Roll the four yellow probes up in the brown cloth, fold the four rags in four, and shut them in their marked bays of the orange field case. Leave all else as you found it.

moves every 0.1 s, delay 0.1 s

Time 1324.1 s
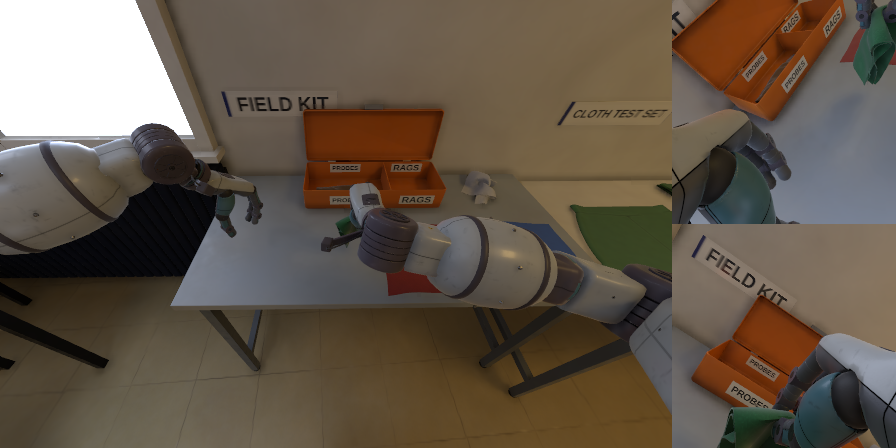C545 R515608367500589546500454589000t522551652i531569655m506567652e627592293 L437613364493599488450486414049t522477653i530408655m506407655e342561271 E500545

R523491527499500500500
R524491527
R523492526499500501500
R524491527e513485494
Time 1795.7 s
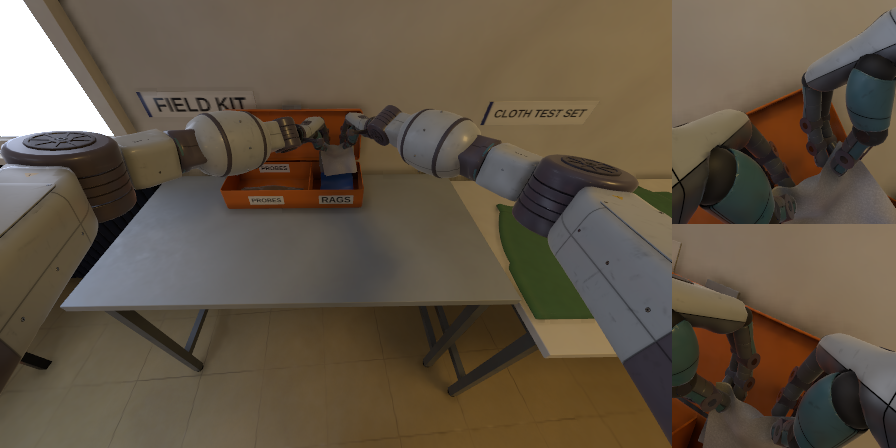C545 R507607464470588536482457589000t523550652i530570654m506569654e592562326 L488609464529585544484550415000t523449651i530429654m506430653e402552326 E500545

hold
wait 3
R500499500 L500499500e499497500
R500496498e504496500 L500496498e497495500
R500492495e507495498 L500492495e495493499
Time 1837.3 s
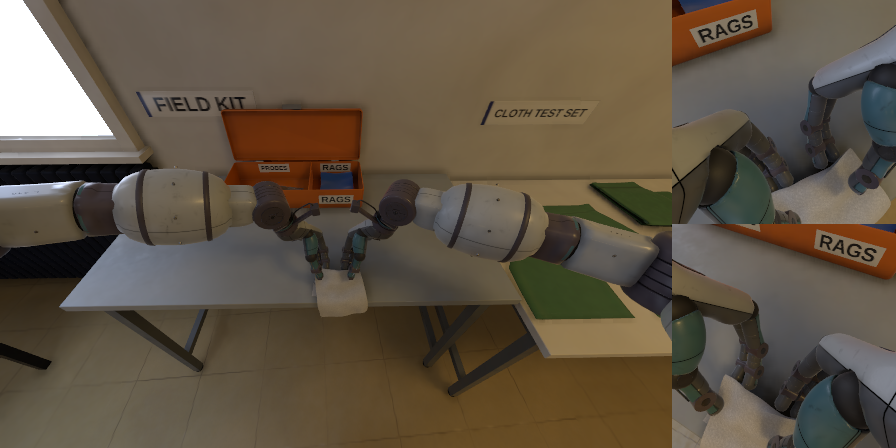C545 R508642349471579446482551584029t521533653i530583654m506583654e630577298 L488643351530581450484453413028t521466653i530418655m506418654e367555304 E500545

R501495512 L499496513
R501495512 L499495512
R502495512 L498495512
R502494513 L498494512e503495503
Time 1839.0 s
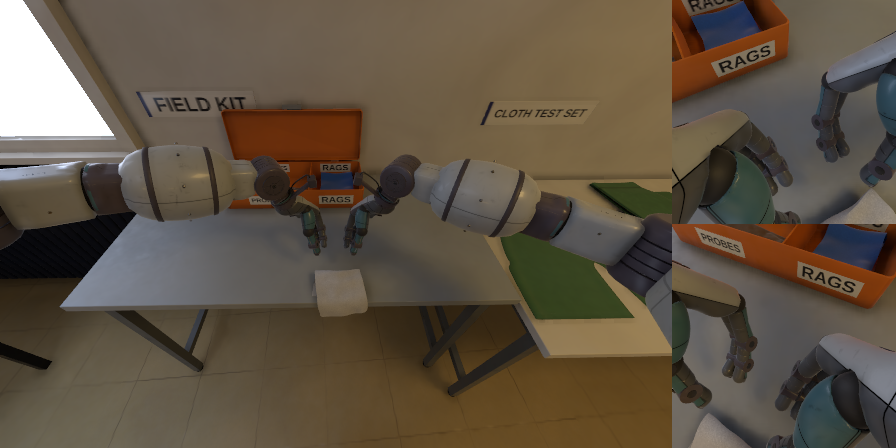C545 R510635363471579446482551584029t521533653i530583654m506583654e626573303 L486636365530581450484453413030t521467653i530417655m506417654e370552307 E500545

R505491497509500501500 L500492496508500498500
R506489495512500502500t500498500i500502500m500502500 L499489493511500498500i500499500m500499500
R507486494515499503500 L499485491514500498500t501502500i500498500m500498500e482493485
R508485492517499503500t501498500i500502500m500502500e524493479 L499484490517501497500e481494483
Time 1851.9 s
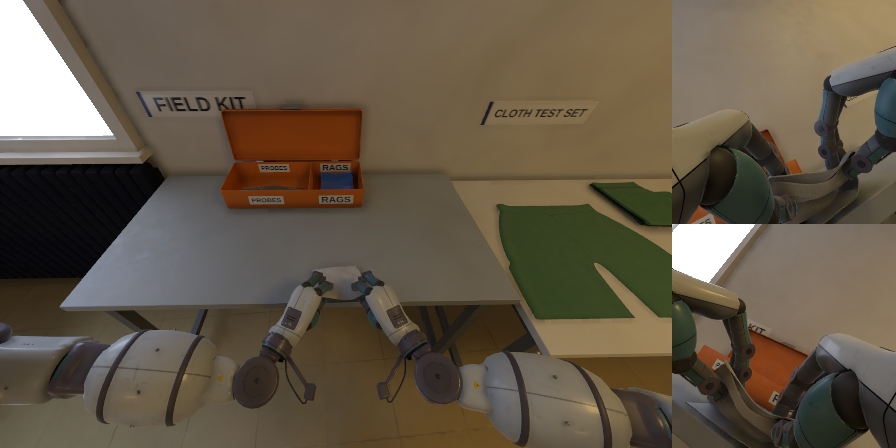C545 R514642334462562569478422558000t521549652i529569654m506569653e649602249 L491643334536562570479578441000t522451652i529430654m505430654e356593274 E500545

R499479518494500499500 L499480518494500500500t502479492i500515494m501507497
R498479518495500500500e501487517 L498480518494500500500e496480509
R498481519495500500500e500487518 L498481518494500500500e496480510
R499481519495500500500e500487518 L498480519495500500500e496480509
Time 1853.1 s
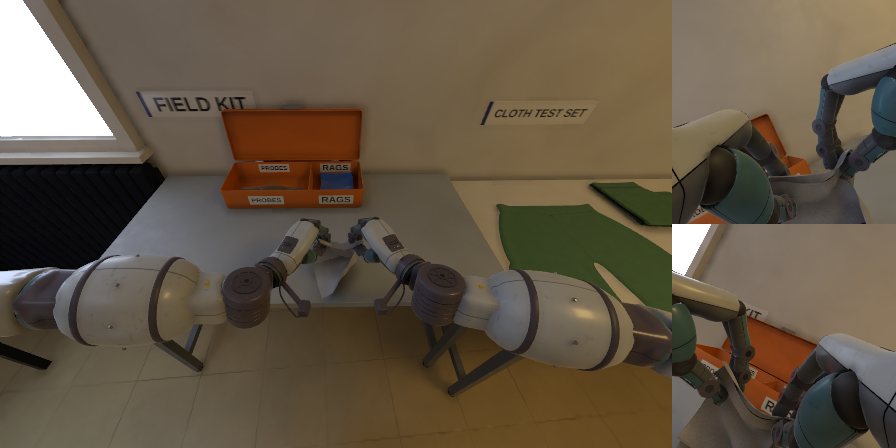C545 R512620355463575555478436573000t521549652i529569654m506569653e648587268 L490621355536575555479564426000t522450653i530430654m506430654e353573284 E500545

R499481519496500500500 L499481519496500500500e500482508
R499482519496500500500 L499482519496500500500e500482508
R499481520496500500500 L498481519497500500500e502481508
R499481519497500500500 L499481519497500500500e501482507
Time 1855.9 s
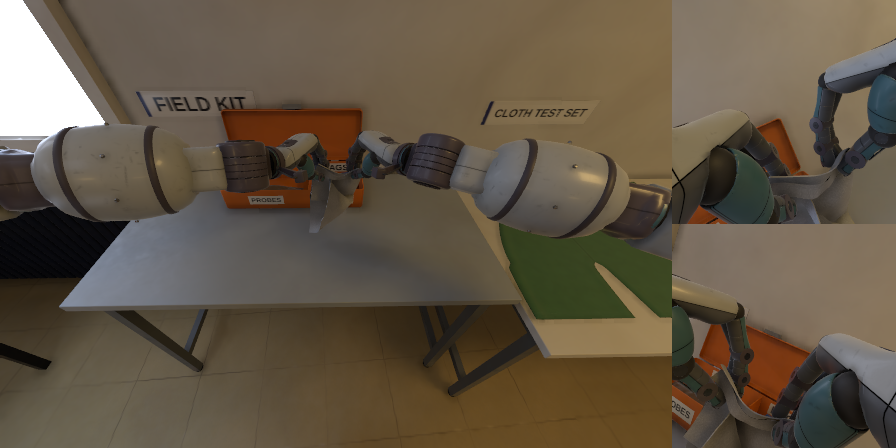C545 R511588389463585538478452585000t521549652i529569654m506569653e641561293 L489590389536585539479548415000t522450653i530430654m506430654e359543297 E500545

R500499491494500500500 L500499491493499500500
R501500488491500500500 L500500488491499500500
R501500485488500500500 L500499484488500500500
R500500482486500499500 L500501482486500500500e500479499
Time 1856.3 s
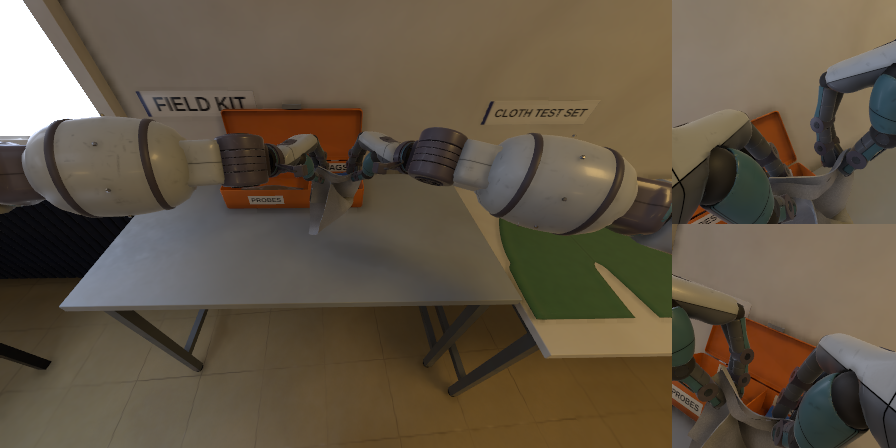C545 R511588385463588531478459589000t521549652i529569654m506569653e641559293 L489590385536588532480541411000t522450653i530430654m506430654e359540297 E500545

R500500481485500499500 L500499481486500500500e501478499
R500500481485500500500t503519493 L501500481486500500500e500480499
R501501481485500500500 L500501481485500500500
R501501480485500499500 L500501481485500501500
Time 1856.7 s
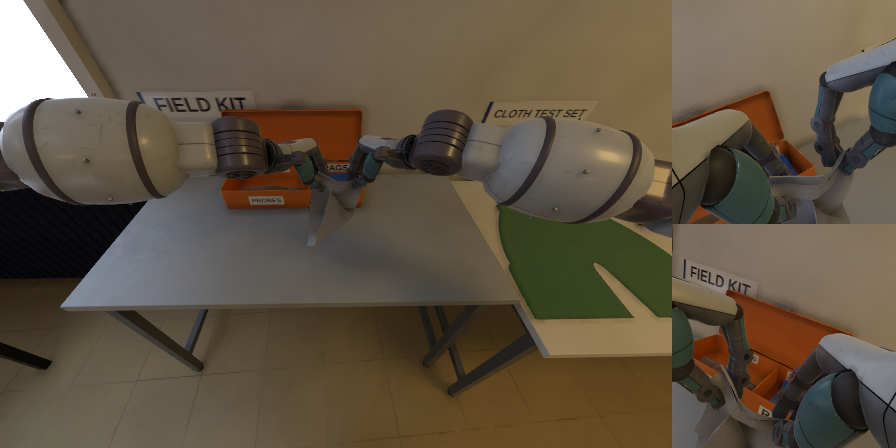C545 R511589377463592513478478595000t521549652i529569654m506569653e642554293 L489591377537592515480523405000t522450653i530430654m506430654e358533297 E500545

R500500480485500500500e500487502 L500500480485500501500
R500502478485500500500i500487495 L500502479485500500500
R501502478485500500500 L500502478485500500500
R500502477486500499500 L500502477486501500500
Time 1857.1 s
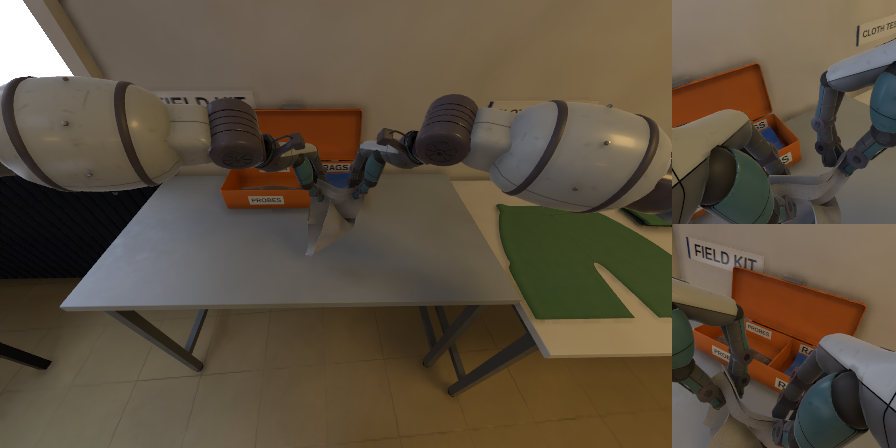C545 R511590368463593494478498598000t521549652i530569654m506569653e642549294 L489591368537593496481503402000t522451653i530430654m506430654e359528296 E500545

R500502477486500499500t503520492 L501502477486501500500e500491499
R500503476486500500500 L500503477486500500500
R501504476486500500500 L500503477486500500500
R501505476487499500500 L500504476487500500500
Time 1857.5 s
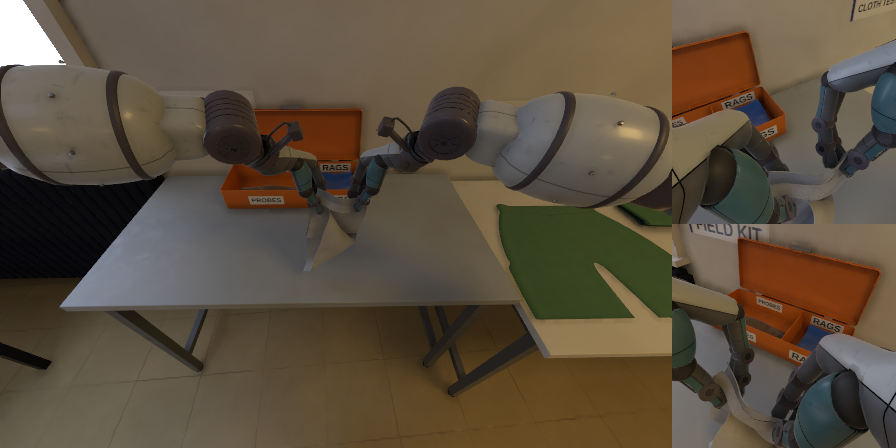C545 R511591357464590476478517596000t521549652i530568654m506569653e642548294 L489592358537590478480484403000t522451653i530430654m506430654e359525296 E500545

R500504477487499499500 L500504476487500500500
R500505477487500499500e501497500 L500504476487500500500
R500506477487500500500 L500505477487501500500
R500507477487500500500 L501506477488501500500e501500501
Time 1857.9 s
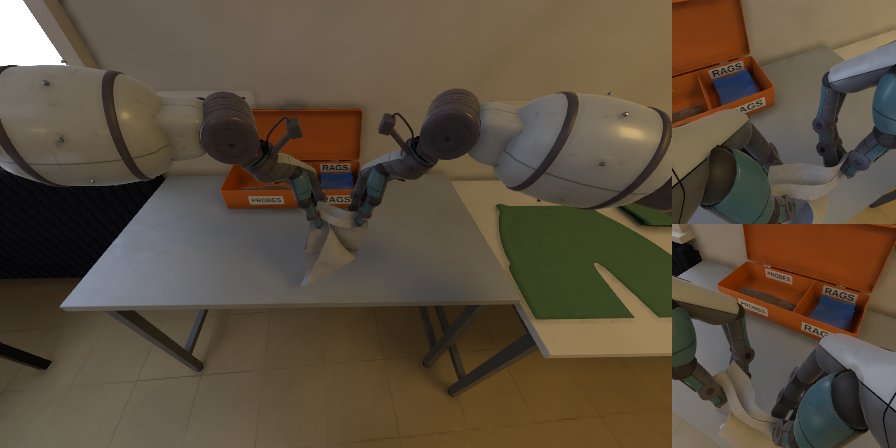C545 R512593345464583458478536591000t521549652i530568654m506569653e643548293 L489594346538584460480465408000t522451653i530430654m506430654e358526295 E500545

R500508477488500500500 L501508477488500500500i499515494
R500509477489500500500 L501508477489500500500
R501510477489500500500 L500510476489500500500
R500511477489499500500 L500510477489501500500
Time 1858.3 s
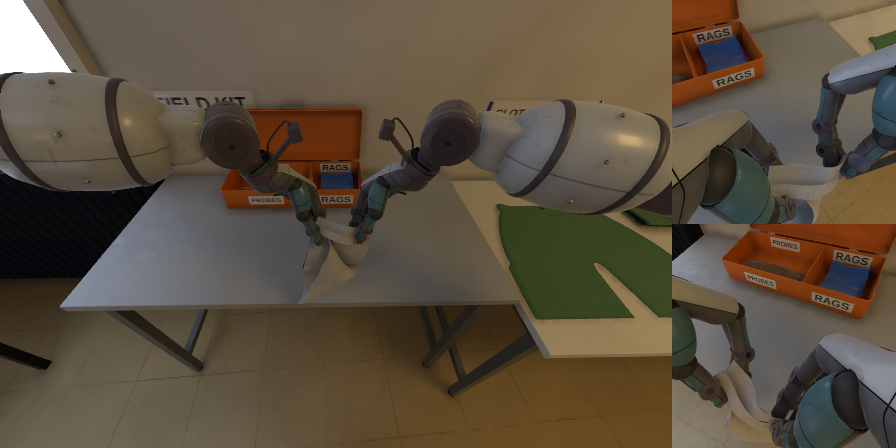C545 R512596336464577447479549585000t521549652i530568654m506569653e643549292 L490596337538577449480453414000t521451653i529430654m506431654e358527295 E500545

R500515481491499500500 L499514480490500500500
R500521486494500500500 L500518484492500500500e501507502
R500524492497500500500e500507498 L500522490e502507503
R500526495 L501524494498501500500
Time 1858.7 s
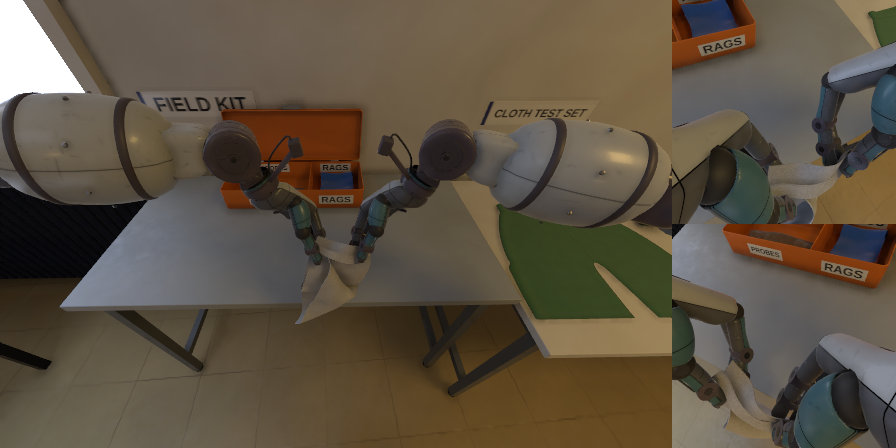C545 R512601328464569438478558578000t521549652i530568654m506569653e643553291 L490601328538569439480442421000t521451653i529430654m506431654e358530296 E500545

R500526498 L500525497
R500528499 L500527498
R500527501 L500526500
R500526502 L500526501e502510503
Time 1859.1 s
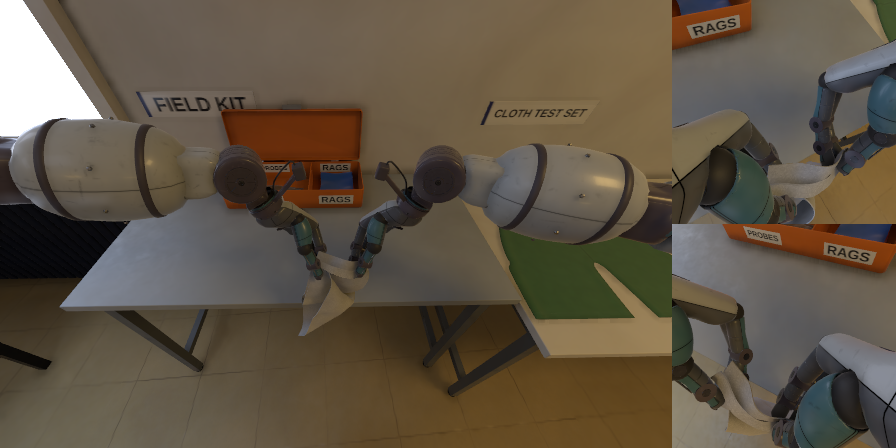C545 R512612327464569437478559577000t521549652i530568654m506569653e643557291 L490612326537568437479440423000t521451653i529430654m506431654e358535297 E500545

R501526503 L500526502e503508504
R501526505 L500525503
R501526507e496508502 L500526503
R500525508 L500525505
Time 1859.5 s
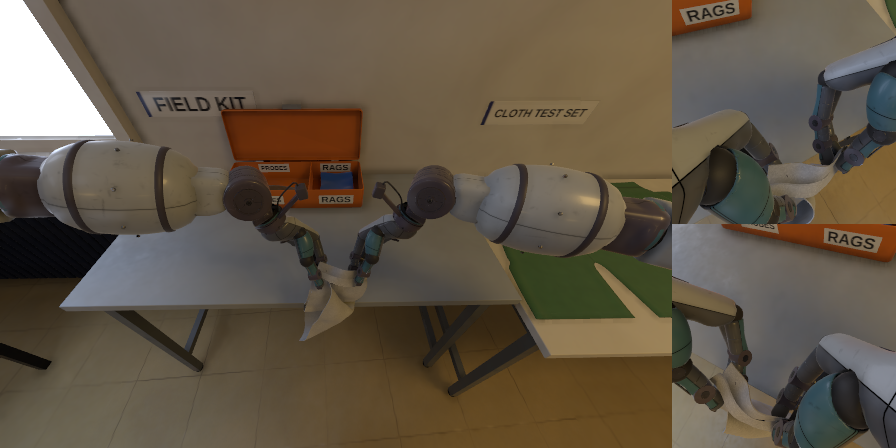C545 R512624328464569437478560577000t521549652i530568654m506569653e642562291 L490624327537568437479440423000t521451653i529430654m506431654e360540299 E500545

R500523511 L499525507
R500524512 L499525509
R500521516 L500522513
R500519518 L500520516
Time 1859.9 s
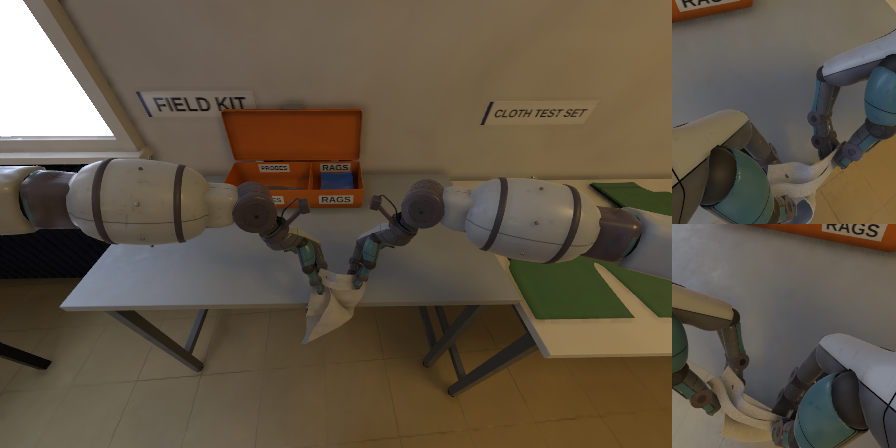C545 R512633332464569437478560577000t521549652i530568654m506569653e640565292 L490633330537568437479440423000t521451653i529430654m506431654e362544300 E500545

R500518520 L500519518e509507508
R500517521500500499500 L500518519e509506508
R500514522 L500516520e509506508
R500511523 L500513522
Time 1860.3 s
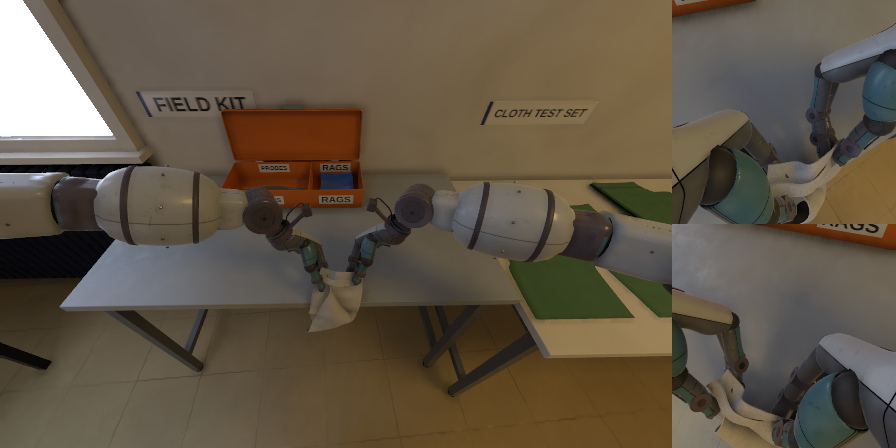C545 R512640340464568436478560577000t521549652i530568654m506569653e636569295 L490641337537568437479440423000t521451653i529430654m506431654e365548303 E500545

R500509522 L499510521
R500507519e492500507 L500507518
R500505513 L500505513
R500502509 L500503509
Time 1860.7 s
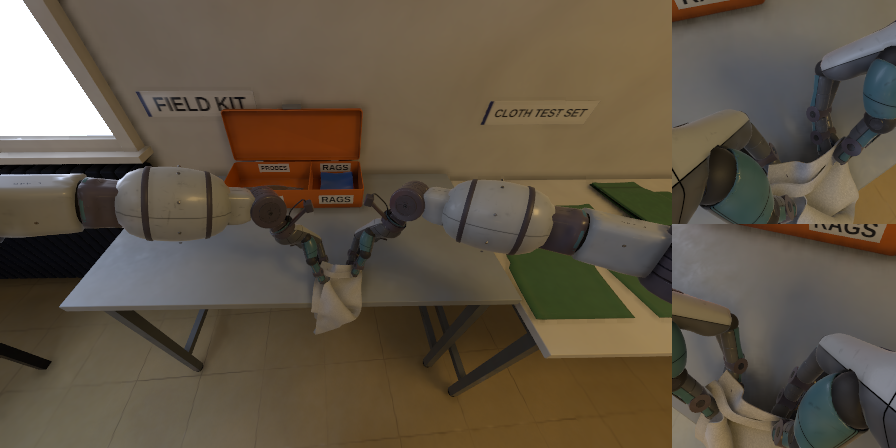C545 R512644349465568436478560577000t521549652i530568654m506569653e632571298 L489645345537568437479440423000t521451653i529430654m506431654e369551306 E500545

R501502505
hold
hold
hold
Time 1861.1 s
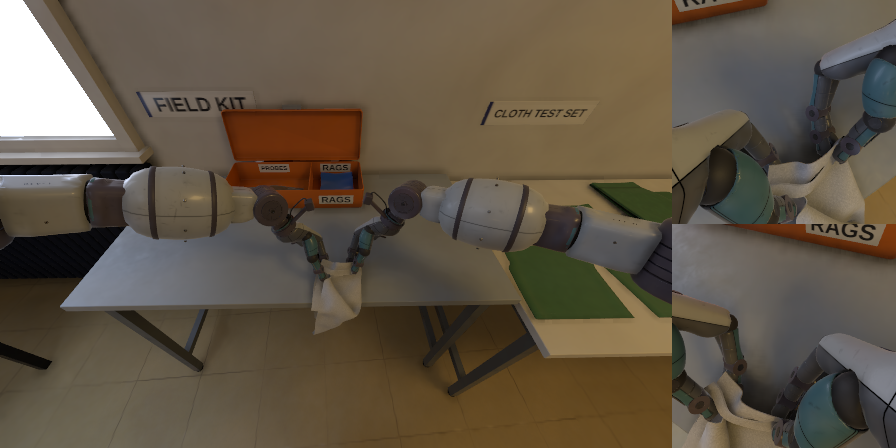C545 R512645351465569436478560577000t521549652i530568654m506569653e631571299 L490646347537568437479440423000t521451653i529430654m506431654e370552307 E500545

hold
hold
hold
hold
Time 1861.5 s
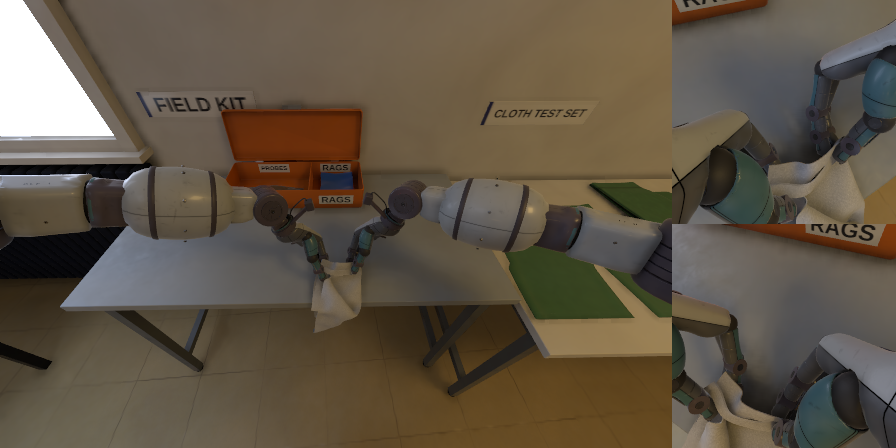C545 R512645351465569437478560577000t521549652i530568654m506569653e631571299 L490646347537569437480440422000t521451653i529430654m506431654e370552307 E500545

hold
Lt502482493i500513495m500506497
Lt501492497i501506498m500502499
Lt500502500i501500500m500499500
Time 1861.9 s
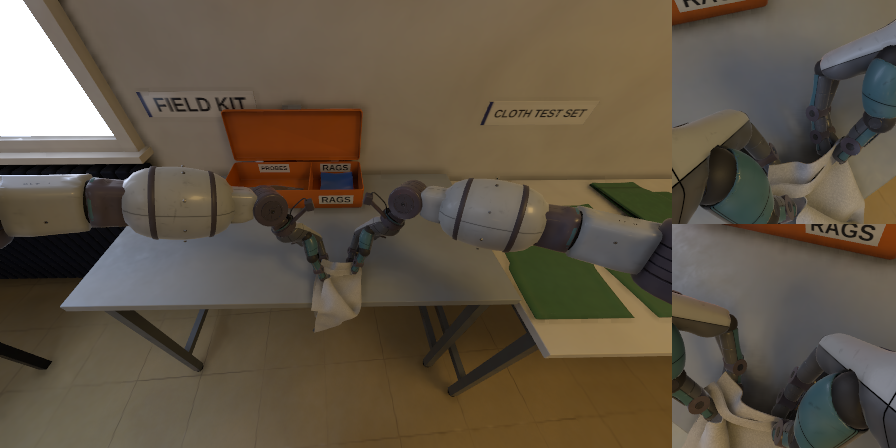C545 R512645351465569437478560577000t521549652i530568654m506569653e631571299 L489646347537569437480440422000t521451653i529430654m506431654e370552307 E500545

Lt500505500i501498500m500498500
Lt500504501m500498500
L500499501t500503500m500499500
Lt500504500i500497500m500496500
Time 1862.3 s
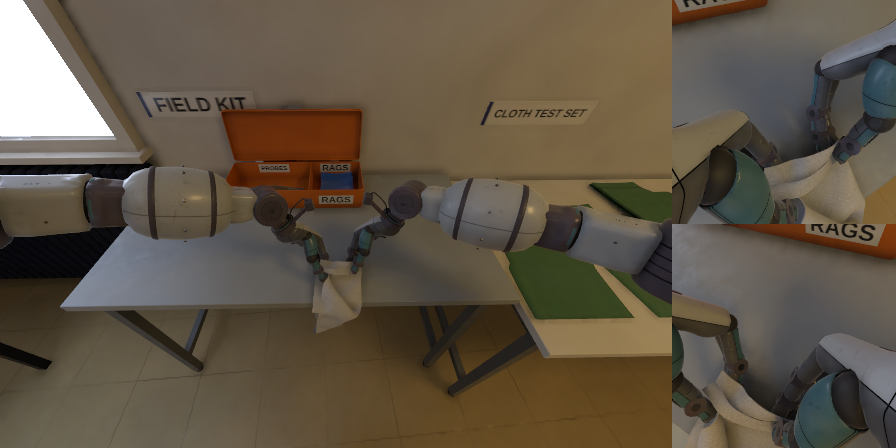C545 R512645351465569437478560577000t521549652i530568654m506569653e631571299 L489646347537569437480440422007t521456653i530428654m506428654e370552307 E500545

Lt500503500m500497500
hold
Li500499500m500499500
Lt500504500i500496500m500497500
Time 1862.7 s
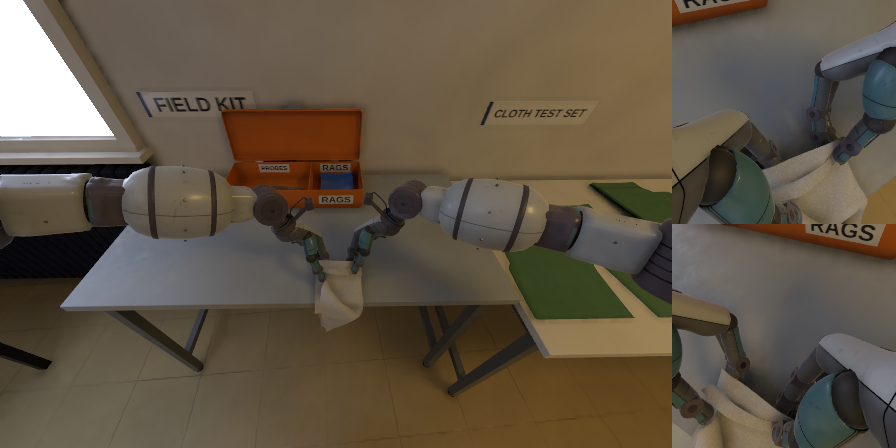C545 R512645351465569437478560577000t521549652i530568654m506569653e631571299 L489646348537569437480440422012t521458653i530426654m506425654e370552307 E500545

L500499500m500497500
hold
hold
Lt500503500i500497500m500496500
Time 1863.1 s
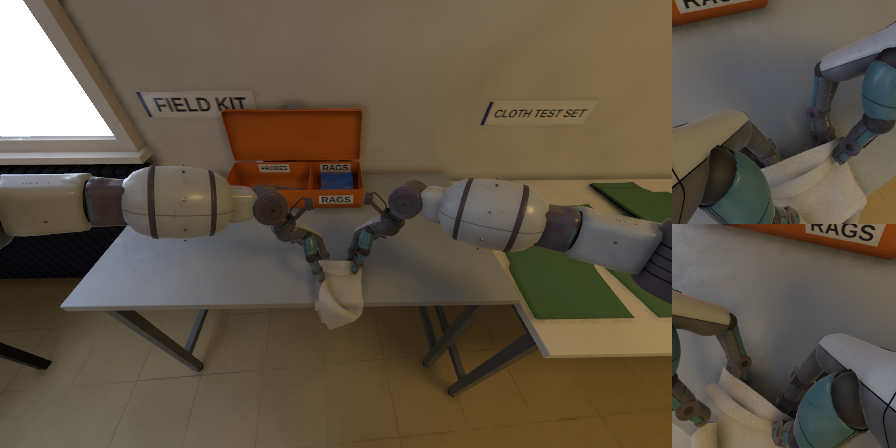C545 R512645351465569437478560577000t521549652i530568654m506569653e631571299 L489646348537569437480440422019t521462653i530422654m506423654e370551307 E500545

hold
L500499500
hold
hold
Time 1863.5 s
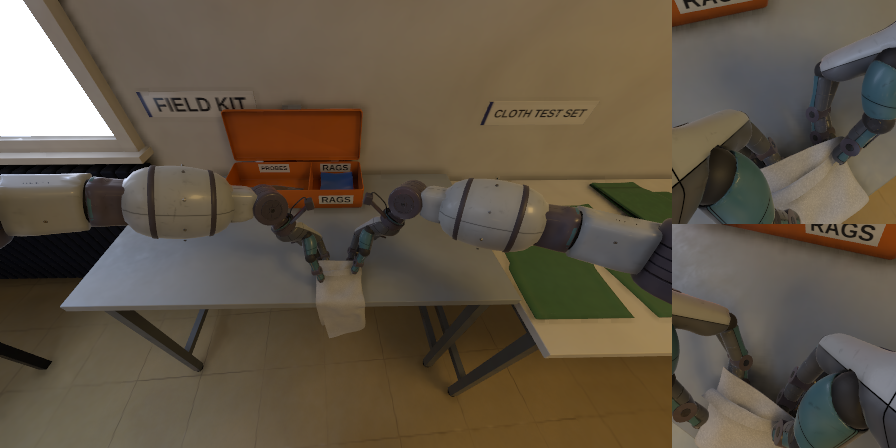C545 R512645351465569437478560577000t521549652i530568654m506569653e631571299 L489646348537569437480440422025t521465653i530419654m506419654e369551307 E500545

hold
hold
hold
L500500501
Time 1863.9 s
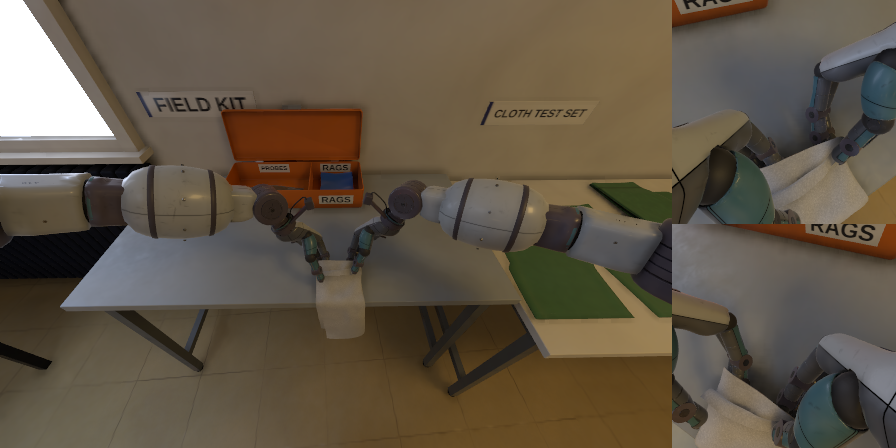C545 R512645351465569437478560577000t521549652i530568654m506569653e631571299 L489645348537569437480440422025t521465653i530419654m506419654e369551307 E500545

L499500503t501501500i500499500
L499499506
L499498508m500499500
L499497510
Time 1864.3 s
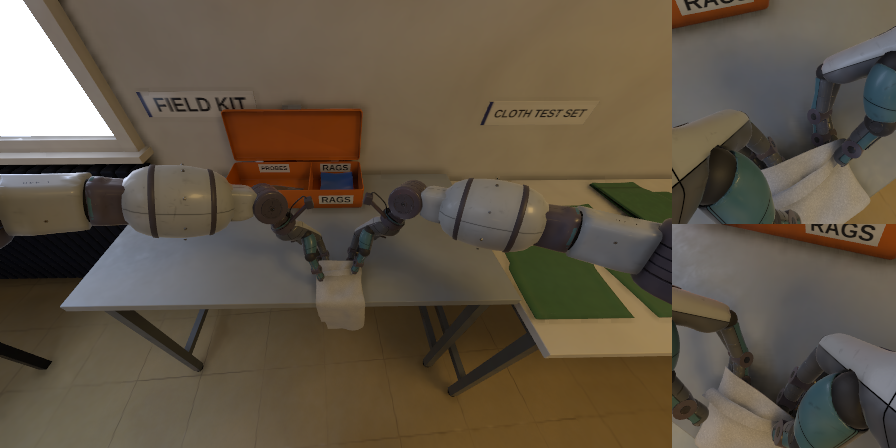C545 R512645351465569437478560577000t521549652i530568654m506569653e631571300 L489645349537569437480440422026t521465653i530419654m506419654e370551307 E500545

L499496512t500501500i500499500m500499500
L498496513
L498495512t500502500i500499500m500499500
L498495512
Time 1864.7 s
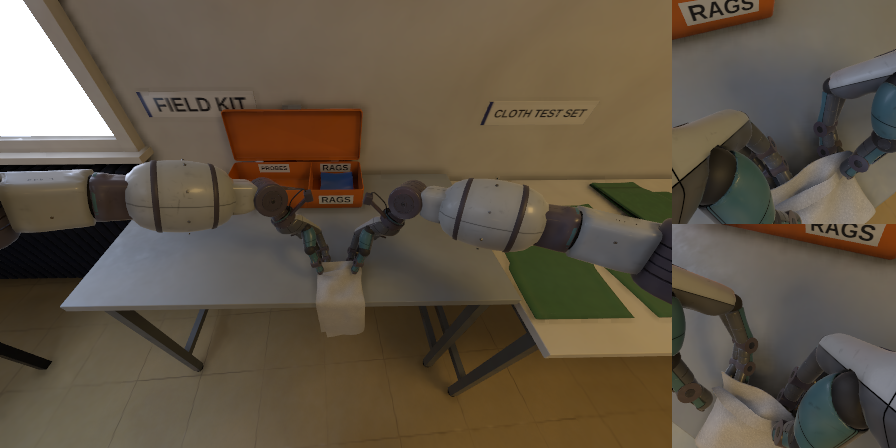C545 R512645351465569437478560577000t521549652i530568654m506569653e631571299 L489644353537569437480440422028t521466653i530418654m506418654e371552308 E500545

L498495512i500499500m500498500e504495504
L498495512t500501500m500499500
L498494512t500501500i500498500m500499500
L498494512m500499500
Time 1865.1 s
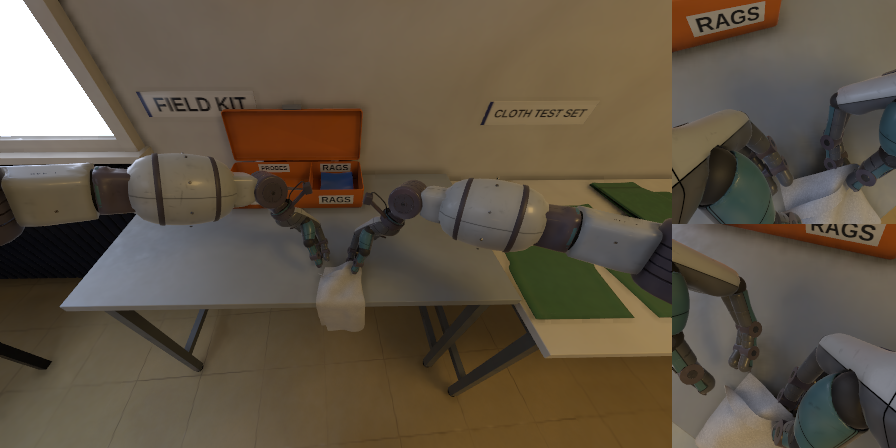C545 R512645351465569437478560577000t521549652i530568654m506569653e631571299 L488642358537568437479440422031t521468653i530417654m506416654e372550309 E500545

L498494511t500502500
L499495510m500499500
L499496508t500501500
L499497506
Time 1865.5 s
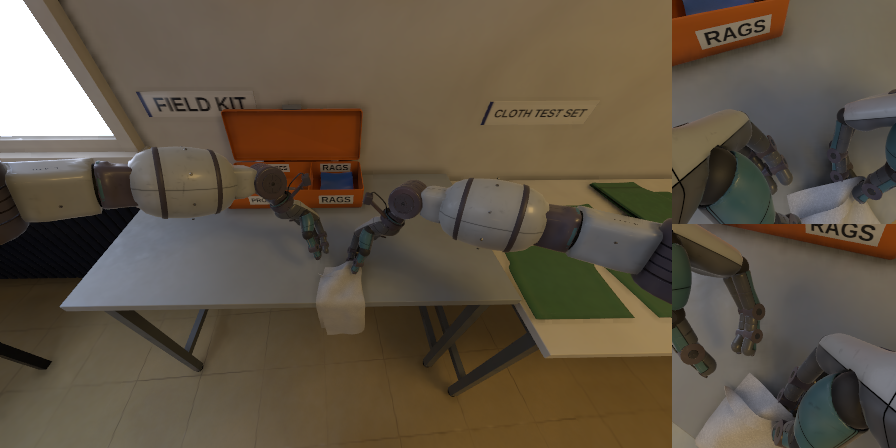C545 R512645351465569437478560577000t521549652i530568654m506569653e631571299 L487639363537569437480440422034t521469653i530415654m506415655e373550310 E500545

L499498505
hold
hold
hold
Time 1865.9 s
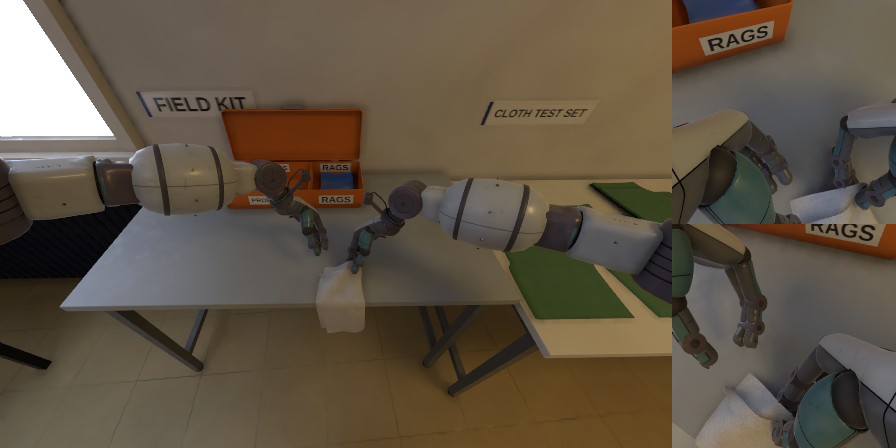C545 R512645351465569437478560577000t521549652i530568654m506569653e631571299 L487638365537569437480440422034t521469653i530415654m506415655e374550310 E500545

hold
hold
hold
hold
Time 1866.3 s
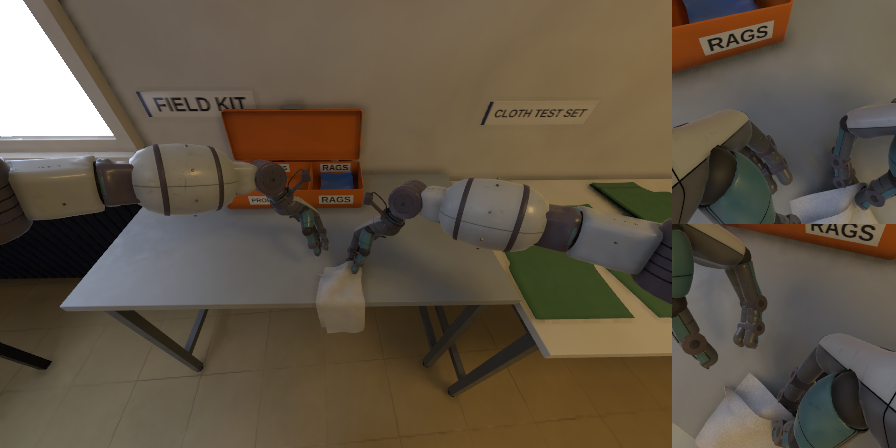C545 R512645351465569437478560577000t521549652i530568654m506569653e631571299 L487638365537569437480440422034t521469653i530415654m506415655e374550310 E500545

L501499497501500500500i499499500m500499500
L501499493503500501500t500501500
L502499488505500502500i500499500
L502499484507500502500t500502500i500498500m500499500
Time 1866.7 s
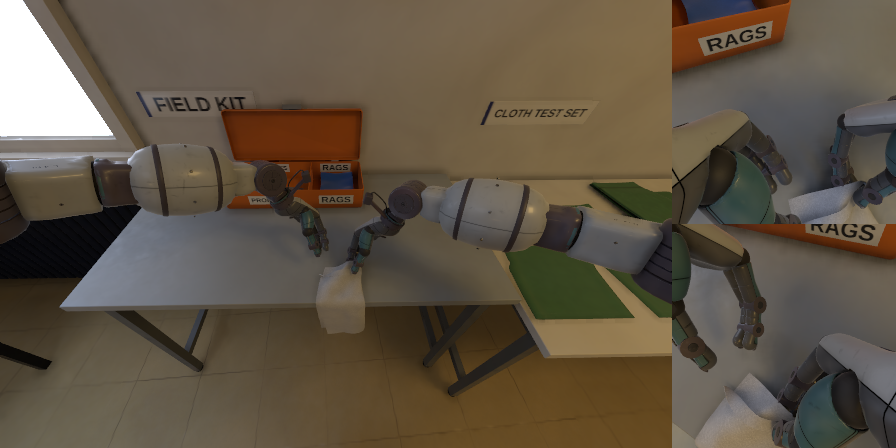C545 R512645351464569437478560577000t521549652i530568654m506569653e631571299 L487638363537571439480442421035t521470653i529414654m505414655e372548309 E500545

L503499480509500502500e490487493
L503499476510500503500t500502500m500498500
L504499474511500503500i500499500
L504500474511500503500t500502500i500499500m500498500
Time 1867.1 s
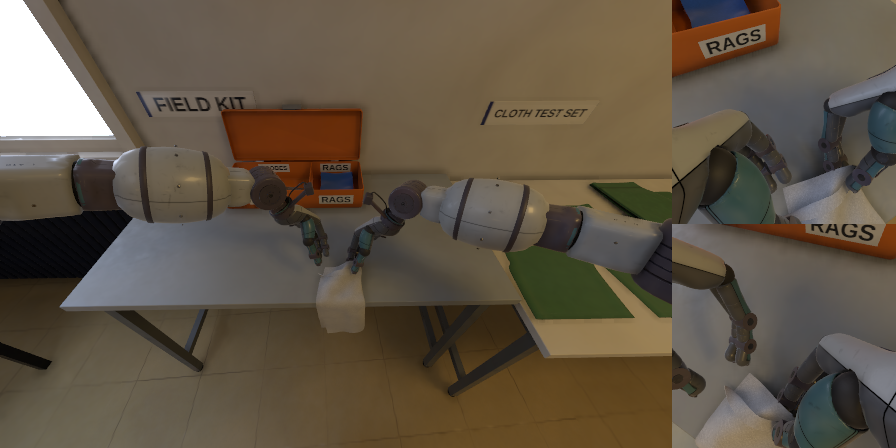C545 R512645351464569437478560577000t521549652i530568654m506569653e631571299 L488638356534578447482451415038t521471653i530413654m505413655e369545307 E500545

L503500474511500503500i500499500
L504500474510500503500i500498500m500499500e493497494
L504501475508500502500e494500495
L504503476506500501500t501502500i500498500m500499500e496504496
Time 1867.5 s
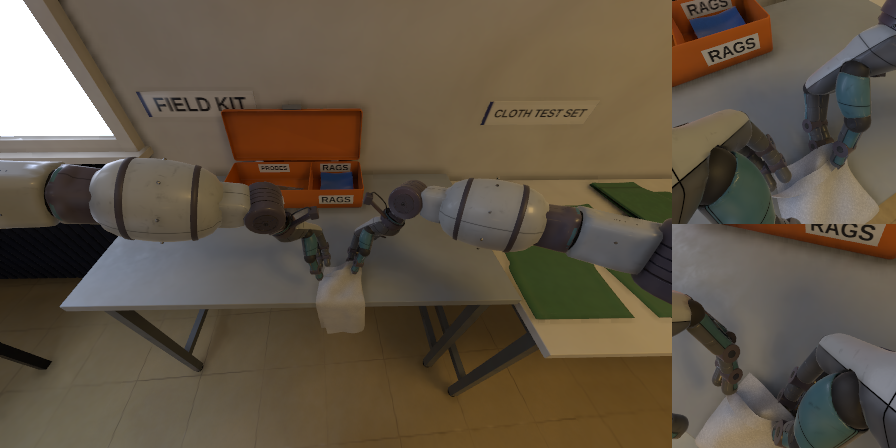C545 R512645351464569437478560577000t521549652i530568654m506569653e631571299 L489639346531586460484464408041t521473653i530411654m505411655e366543304 E500545

L503509477e497508497
L503511481
L503515486
L502516492
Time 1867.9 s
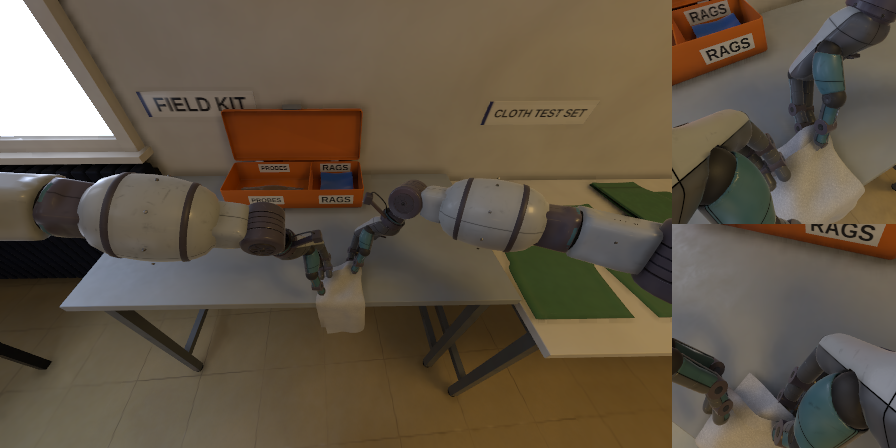C545 R512645351464569437478560577000t521549652i530568654m506569653e631571299 L491641337530589465484469406045t522475653i530409654m505410655e364545303 E500545

L501513497
L500509499
L500504500
hold
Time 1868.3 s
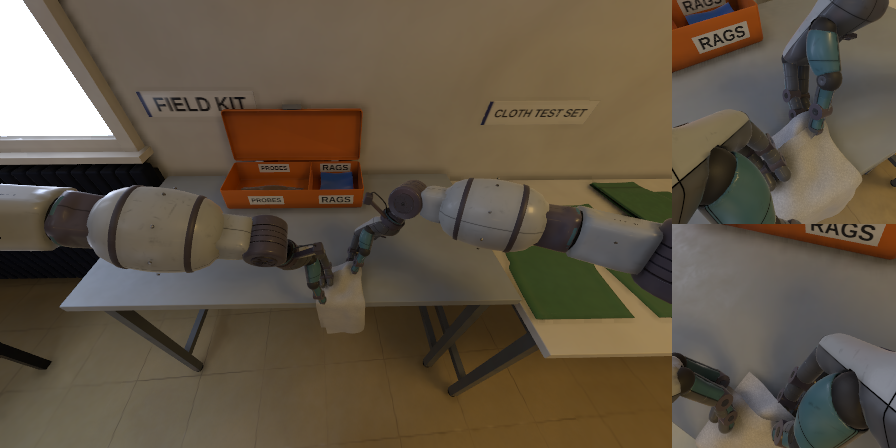C545 R512645351465569437478560577000t521549652i530568654m506569653e631571299 L491646335530589465484468407045t522475653i530409654m505410655e365549303 E500545

hold
hold
L500501500
hold
L500502500
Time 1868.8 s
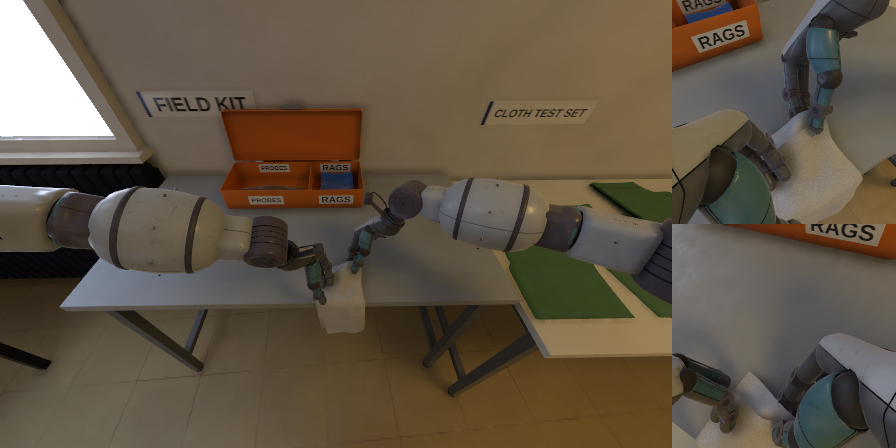C545 R512645351465569437478560577000t521549652i530568654m506569653e631571299 L491647335530589465484468406045t522475653i530409654m505410655e365550303 E500545

L500502500
L500503500
hold
L500502500m500499500
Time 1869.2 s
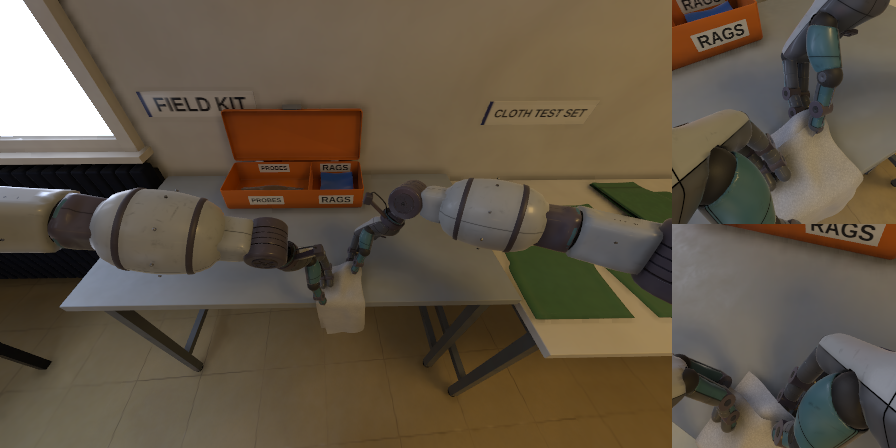C545 R512645351465569437478560577000t521549652i530568654m506569653e631571299 L491648335530589465484469406044t522475653i530409654m506410654e365550303 E500545

L500502500
hold
Lm500498500
L500502500500500500500m500497501
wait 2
R500500502 L500501501m500496501
R500500504 L499501504
R500500507 L499502508m500496502
